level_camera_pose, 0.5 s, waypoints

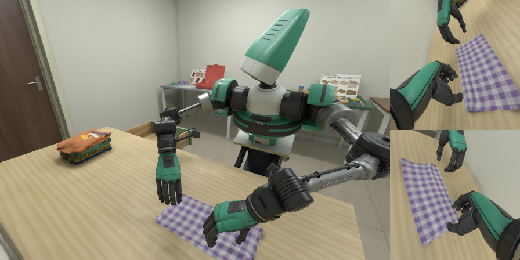R -64 422 469, 3 100 3, 16 3 -99, 42, tips 15 19 125, 21 75 125, 4 75 125, -13 76 122, -28 78 110. L 80 426 322, -2 100 2, 95 3 -32, 43, tips 15 -18 124, 21 -76 125, 4 -76 125, -13 -76 121, -28 -78 109. Base. Camera 1286, 0 38 92, 100 1 0
R484605367503600503516503401042t500500500i500500500m500500500r500500500l500500500 L520607330498600502595503468043t500500500i500500500m500500500r500500500l500500500 B500500500

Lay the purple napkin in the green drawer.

R497606374501600500563499422044t500499500i500502500m500502500r500502500l500501500 L507609338498600502589503455046t500501500i500499500m500499500r500499500l500499500
